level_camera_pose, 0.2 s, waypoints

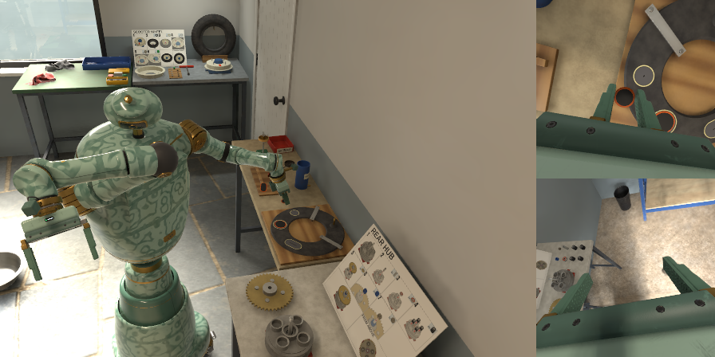R -416 687 666, 40 73 -56, -87 11 -48, 110. L 133 1053 1460, 32 94 9, 27 1 -96, 31. Base. Camera 1131, 3 54 84, 100 -5 0
R396672417540573444413511452110 L533763615532594509527501404031 B500500500

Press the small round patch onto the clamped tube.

R396672416539573444413511452110 L536765608532594508522501403024
